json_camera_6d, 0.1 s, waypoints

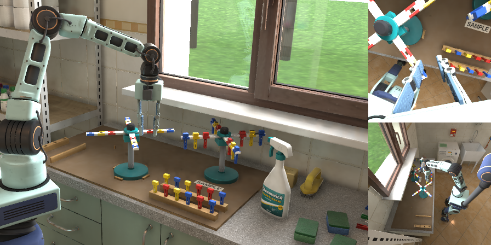R -131 26 1592, -5 94 34, 100 7 -4, 37. Base. Camera 1695, 4 -94 -33
{"arm": {"position": [-0.131, 0.026, 1.592], "rotation": [0.058, -0.337, 0.940, 0.997, 0.067, -0.037], "gripper": 0.037}, "base": [0.000, 0.000, 0.000]}

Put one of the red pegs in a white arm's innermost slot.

{"arm": {"position": [-0.093, 0.078, 1.549], "rotation": [-0.421, -0.322, 0.848, 0.906, -0.108, 0.409], "gripper": 0.038}, "base": [0.000, 0.000, 0.000]}
